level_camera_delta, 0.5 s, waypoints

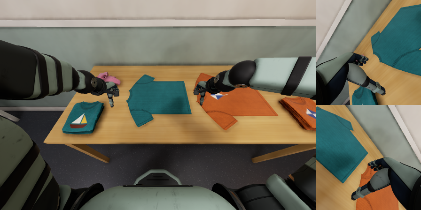R 211 403 371, 0 100 0, 0 0 100, 81, tips 13 -10 103, 18 89 104, 3 90 105, -11 90 102. L -213 384 346, 0 100 0, 0 0 -100, 81, tips 13 10 103, 18 -89 104, 3 -89 105, -11 -90 102. Base. Head 0 52. Camera 584, 0 79 61, 100 0 0

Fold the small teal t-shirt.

R499500500500500500500 L499500500500500500500 B505435501
